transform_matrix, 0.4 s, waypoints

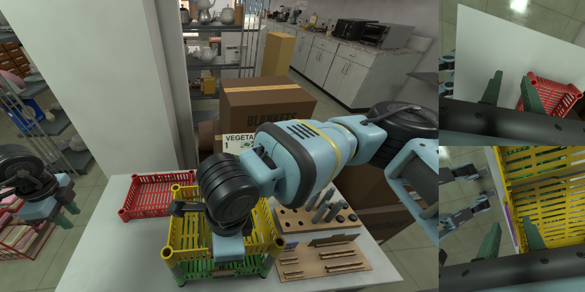R 302 -42 254, 0 -1 -100, 100 -5 0, 37. L 451 365 195, -1 0 -100, 100 4 -1, 32. Base. Head -7 40. Camera 156 -11 658, 76 -10 -64, -13 -99 0
right matrix: 0.049 0.999 0.001 0.302 0.999 -0.049 -0.014 -0.042 -0.014 0.001 -1.000 0.254; gripper: 0.037
left matrix: -0.040 0.999 -0.012 0.451 0.999 0.040 0.002 0.365 0.002 -0.011 -1.000 0.195; gripper: 0.032
base: 0.000 0.000 0.000
head: -0.127 0.697

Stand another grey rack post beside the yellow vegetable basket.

right matrix: 0.049 0.999 0.000 0.302 0.999 -0.049 -0.015 -0.042 -0.015 0.001 -1.000 0.260; gripper: 0.040
left matrix: -0.038 0.999 -0.011 0.451 0.999 0.038 0.001 0.365 0.002 -0.011 -1.000 0.194
